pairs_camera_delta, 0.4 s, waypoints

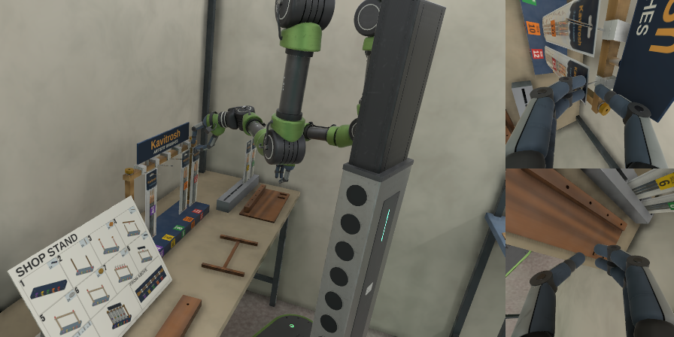R 125 43 1733, -27 69 67, -18 -72 67, 13, tips 0 -16 146, 12 15 147, -12 15 147. L -218 -97 1501, -65 61 44, -69 -72 -2, 13, tips 0 16 145, 12 -14 147, -12 -14 147. Base. Camera 794, 10 -93 -36

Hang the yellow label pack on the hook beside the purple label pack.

R: position x=+0 y=+0 z=+0 grip=+1 thumb thumb_x=+0 thumb_y=+0 thumb_z=+0 index index_x=+0 index_y=+0 index_z=+0 middle middle_x=+0 middle_y=+0 middle_z=+0 | L: position x=-2 y=+0 z=+1 grip=+1 thumb thumb_x=+0 thumb_y=+0 thumb_z=+0 middle middle_x=+0 middle_y=+0 middle_z=+0 | base forward=+0 left=+0 turn_left=+0.0
